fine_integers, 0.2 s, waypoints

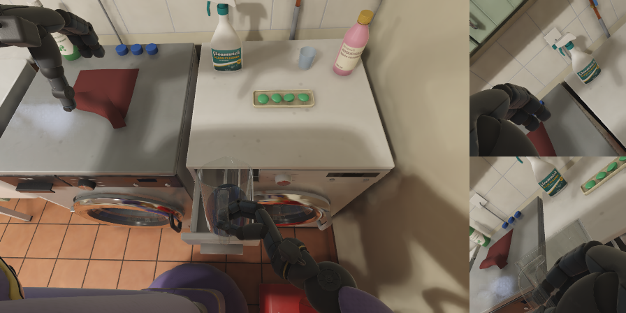R 300 -230 175, 6 98 -21, 90 -14 -40, 4, tips 18 34 106, 26 53 107, 7 53 107. L 455 -37 398, 0 0 -100, -100 0 0, 83, tips 17 11 104, 26 -92 107, 7 -92 107. Camera 198 -274 634, 46 5 -88, 2 -100 -5
29967,-23036,17483,-15986,-9653,-8519,364,1768,3363,10552,2632,5289,10689,718,5284,10688,45482,-3713,39771,22238,-22190,-54,8260,1679,1079,10424,2632,-9182,10654,718,-9182,10655

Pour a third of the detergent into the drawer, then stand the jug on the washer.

28120,-21526,17538,-15981,-9275,-7041,0,1971,6255,9074,2632,3165,9555,718,4068,10156,45475,-3694,39761,22237,-22188,-31,8260,1679,1079,10424,2632,-9182,10655,718,-9182,10655
